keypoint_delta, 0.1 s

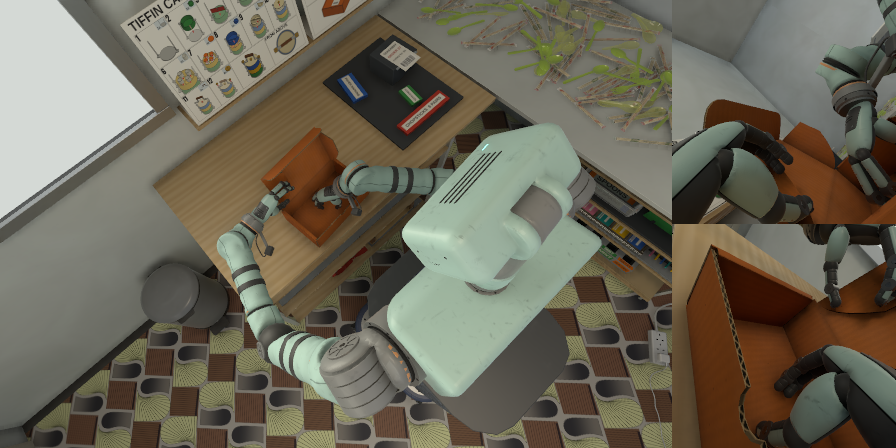R -112 990 429, 0 100 0, -99 0 12, 34, tips 12 14 104, 17 60 105, 4 63 105. L -217 888 426, 49 58 65, -35 81 -47, 35, tips 13 -15 104, 18 -63 106, 4 -63 105. Base. Camera 1764, -8 93 35, 100 9 0

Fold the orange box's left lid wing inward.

R501512501497500501506500500t501503501i500503501m500500500 L507500487497505498500498503t501501500i500500499m499498501 B500500500
